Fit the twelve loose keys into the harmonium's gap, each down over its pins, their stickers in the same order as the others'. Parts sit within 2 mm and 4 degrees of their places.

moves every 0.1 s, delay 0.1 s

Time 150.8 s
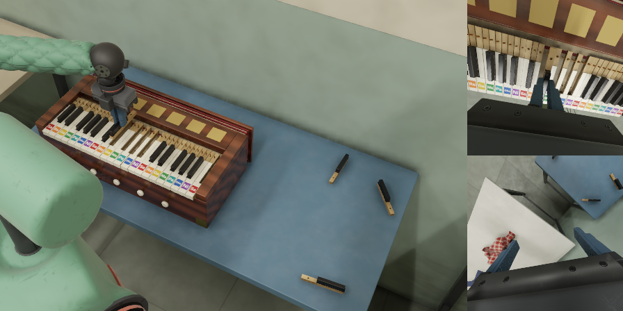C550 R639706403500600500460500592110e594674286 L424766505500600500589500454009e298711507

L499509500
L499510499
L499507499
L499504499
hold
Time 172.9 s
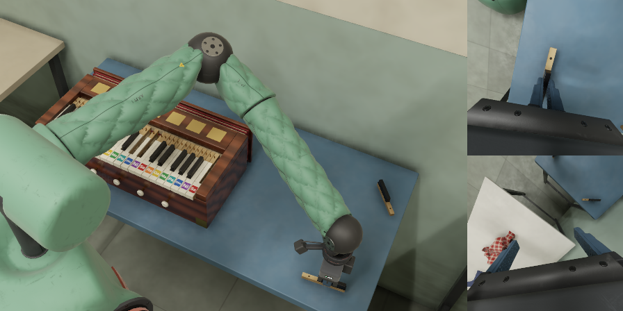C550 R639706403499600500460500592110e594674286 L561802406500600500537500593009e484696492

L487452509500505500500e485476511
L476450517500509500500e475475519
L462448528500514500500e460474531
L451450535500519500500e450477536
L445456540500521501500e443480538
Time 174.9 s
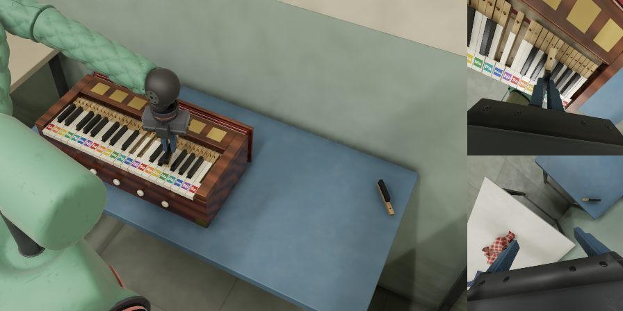C550 R639706403499600500460500592110e594675286 L455765485501600500597499475009e338693528

L451500535500519501500e436527476
L462500528500515501500e454521480
L476500518501509500500e474511486
L488501509501504500500e490506494
L497504503
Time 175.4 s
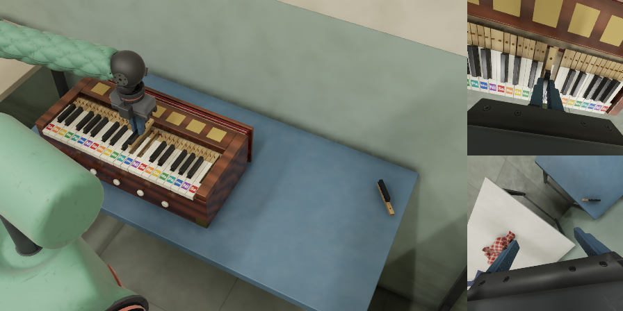C550 R639706403499600500460500592110e594675286 L438766497501600500589500454009e313703518

L500508500
L500509499
L499507499
L498504499
hold
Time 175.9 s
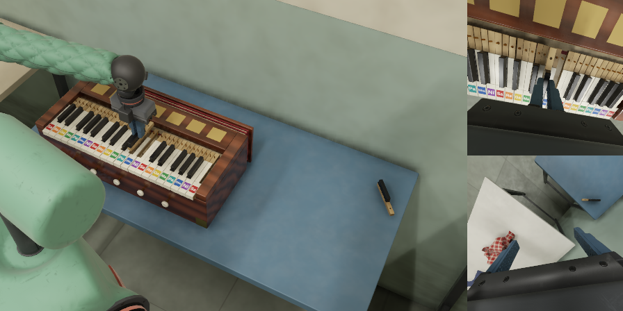C550 R639706403499600500460500592110e594674286 L437770498500600500589500454009e313704518

hold
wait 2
L500498499
L501499498
L501499498
hold
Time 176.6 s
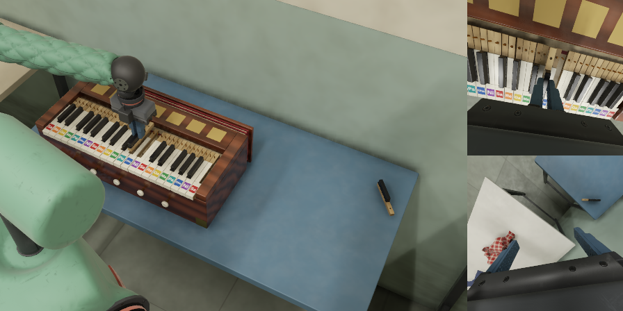C550 R639706403499600500460500592110e594674286 L438770497500600500589500454009e314704518

hold
hold
L500499500500501500500
L500500500
L500502500
L499503500
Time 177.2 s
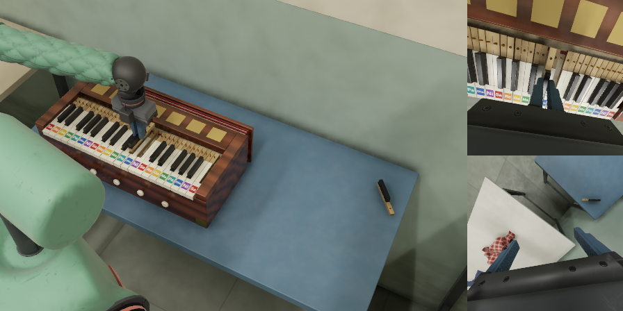C550 R639706403499600500460500592110e594674286 L438771498500600500588500453009e314704519

L499504499
L499504499
L499504499
L499504499
L500503499
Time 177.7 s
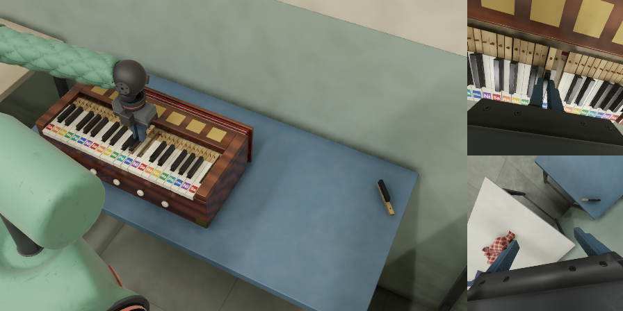C550 R639706403499600500460500592110e594674286 L438774498500600500588500453009e314705519

L500503499
L499504499
L499504499
hold
hold
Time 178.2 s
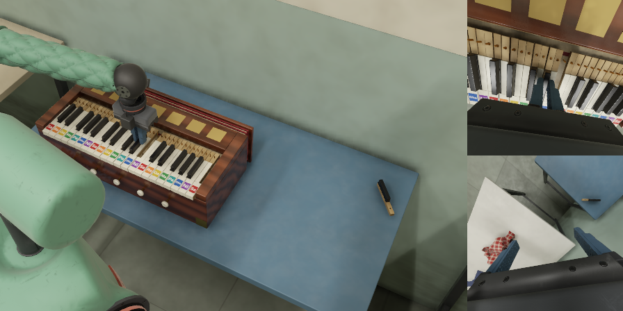C550 R639706403499600500460500592110e594674286 L438776498500600500588500453009e315705519

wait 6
L500499499500500500510
L500499499500500500505
hold
hold
L499495499
L499489499
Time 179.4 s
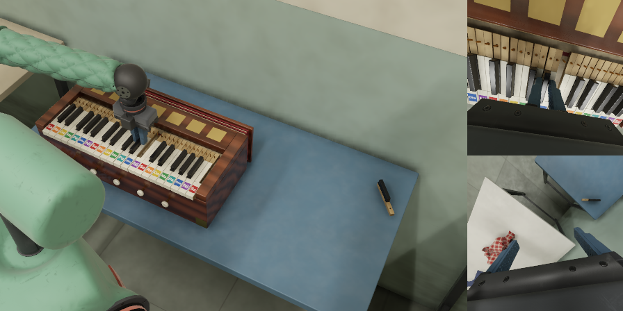C550 R639706403499600500460500592110e594674286 L438776497500600500588500453014e315705519

L499483500
L500480500500499500500
L507484498500495500516
L518492497500489500500
L533498495500480500500
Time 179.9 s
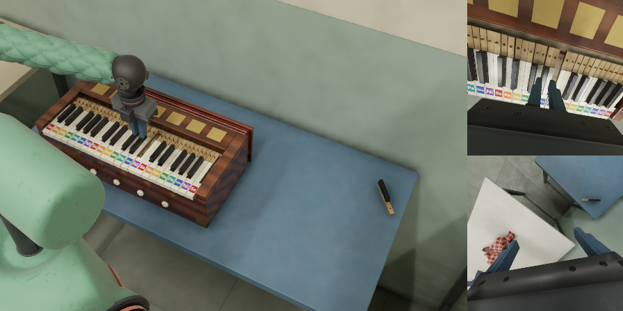C550 R639706403500600500460500592110e594674286 L440769497500600500591500457023e318703521

L551499493500468500500e566476529
L564499492500460500500e582473530
L569498490500457500500e587475525
L571498489500455500500e588481520
L572498490500454499500e587485514
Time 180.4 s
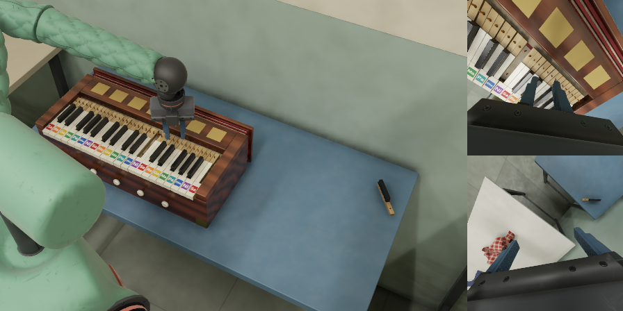C550 R639706403499600500460500592110e594675286 L471769494499600500598501522030e358690534

L572498490500454499500e585487508
L572498490500454499500e585489502
L572499491500454499500e580493498
L572499491500454499500e579495493
L570499492501454499500e576497489
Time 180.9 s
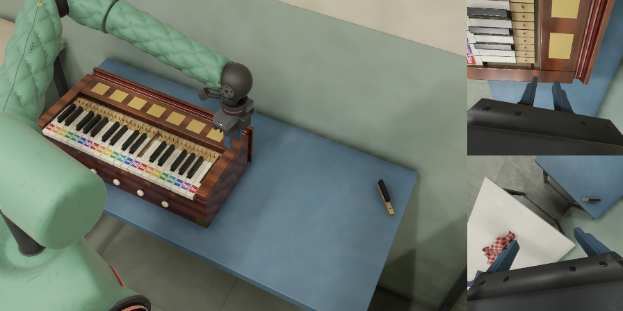C550 R639706403499600500460500592110e594674286 L510769488499600500548501588030e400683534

L570498492501455499500e574498485
L571498491500455499500e573500481
L572498491500454499500e573502477
L571498492500454499500e570504474
L571498492500454499500e569505470
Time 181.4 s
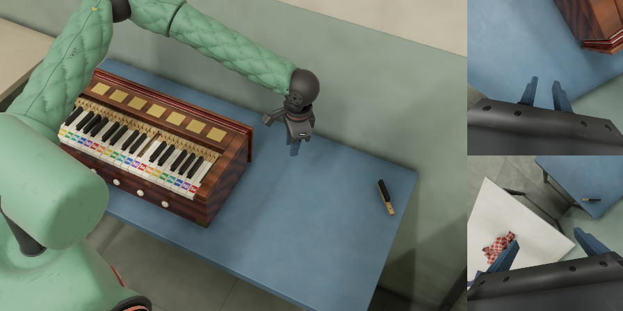C550 R639706403499600500460500592110e594674286 L549769483499600500465500594030e438681523

L570498493501455499500e567507466
L569499493501455499500e566510462
L569504492501455499500e566517458
L570512492501455499500e567525453
L565524494501458499500e564534451
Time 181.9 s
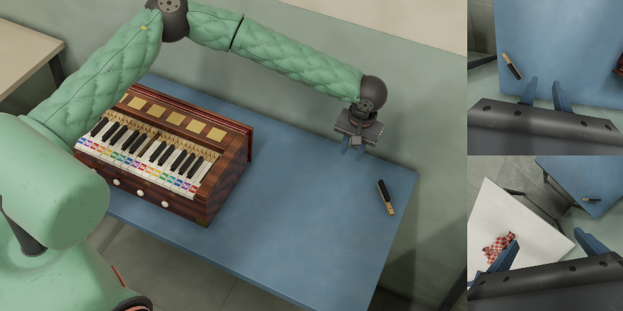C550 R639706403499600500460500592110e594674286 L589771478499600500407499536030e472685502

L555536495500464499500e555542453
L539544497501474498500e543545461
L521547499501485498500e531544472
L507543502501493499500e520540481
L500536503e514534486
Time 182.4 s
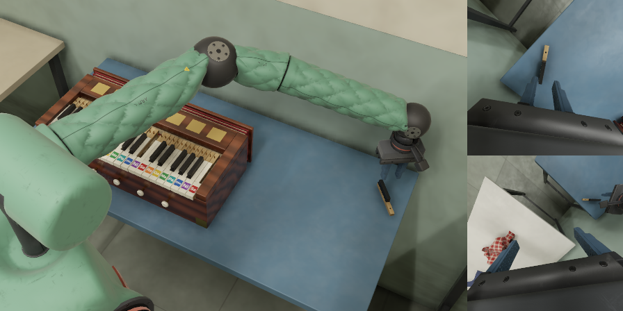C550 R639706403499600500460500592110e594674286 L611792475499600500401499487030e489702487

L499525501
L499513501500500499500
L498504501
hold
hold
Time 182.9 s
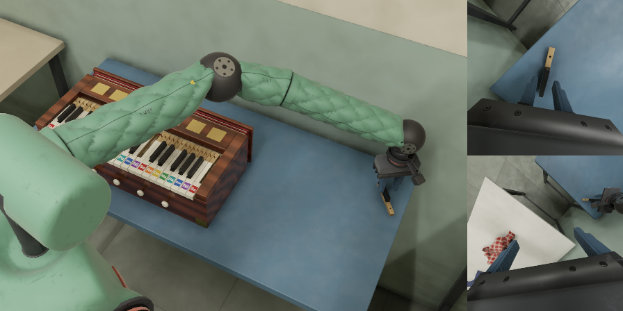C550 R639706403499600500460500592110e594674286 L612802476500600500401500486030e490707486

hold
hold
hold
L497498500
hold
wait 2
